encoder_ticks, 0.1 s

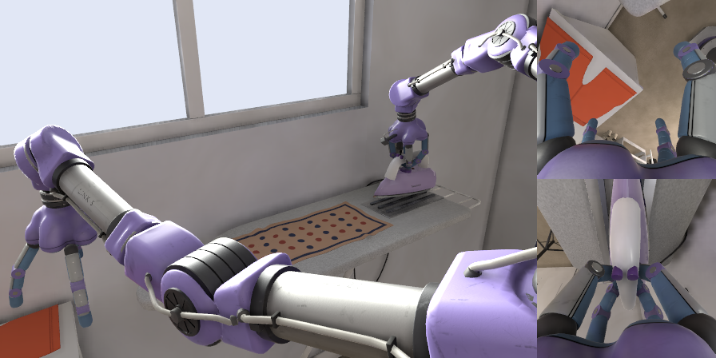R joints -53 133 58 152 -68 63, 579 -780 1024, -2 -26 -96, 46 -86 23, 4, tips 0 -11 176, 8 0 175, 5 12 172, -10 -1 173. L joints 68 3 42 51 -134 117, 801 299 1043, 7 0 -100, -35 -94 -3, 195, tips 0 110 179, 110 0 179, 0 -110 179, -110 0 179. Camera 91 510 1491, 63 -69 -36, -75 -66 -4
1440,3558,2705,3778,1279,2770,4,0,-11,176,8,0,175,5,12,172,-10,-1,173,2816,2087,2530,2633,519,3374,195,0,110,179,110,0,179,0,-110,179,-110,0,179

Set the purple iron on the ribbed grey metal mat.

1444,3557,2708,3771,1279,2776,0,2,8,163,-19,0,153,-1,-10,158,12,0,157,2815,2088,2532,2635,517,3375,195,0,110,179,110,0,179,0,-110,179,-110,0,179
